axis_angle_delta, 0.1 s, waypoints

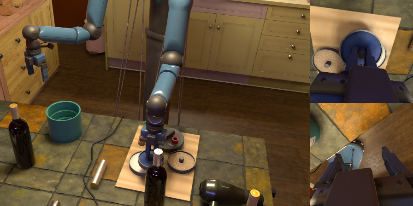R 465 -326 186, 0 0 -100, 0 -100 0, 94. L 523 392 115, 15 6 -99, 32 -95 -1, 19. Base. Camera 1361 919 1072, -69 -43 -58, -56 82 5

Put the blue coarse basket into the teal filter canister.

right position: 0.0 0.0 0.0
left position: -0.3 -2.8 0.5; rotation: -0.07 0.16 -0.98 3.1; gripper: 0.0
base: 0.0 0.0 0.0
